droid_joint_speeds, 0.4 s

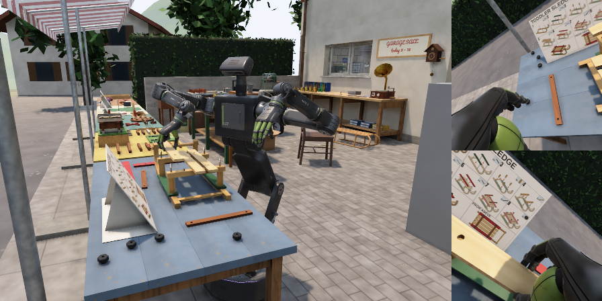R joints 111 28 -108 114 69 -91 114, 478 -112 211, 2 -1 -100, 88 -48 2, 39, tips 14 16 124, 24 71 125, 6 71 125, -10 42 56, -22 42 51. L joints 18 83 16 122 86 -89 26, 383 385 311, 0 0 -100, -100 9 0, 96, tips 15 12 123, 21 -106 124, 4 -106 125, -13 -107 122, -28 -104 102. Torso joints 453. Base. Camera 1470 1064 592, -75 -61 -25, -63 78 0

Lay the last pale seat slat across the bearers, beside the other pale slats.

[-0.14, -0.28, 0.00, -0.03, -0.06, -0.07, 0.27, 0.74, 0.000, 0.000, 0.000, 0.000, 0.000, 0.000, 0.000, 0.000, 0.000, 0.000, 0.000, 0.000, 0.000, 0.000, 0.000, 0.01, 0.02, -0.02, 0.01, 0.01, 0.02, 0.01, 0.00, 0.000, 0.000, 0.000, 0.000, 0.000, 0.000, 0.000, 0.000, 0.000, 0.000, 0.000, 0.000, 0.000, 0.000, 0.000, 0.000, 0.000, 0.000, 0.000]
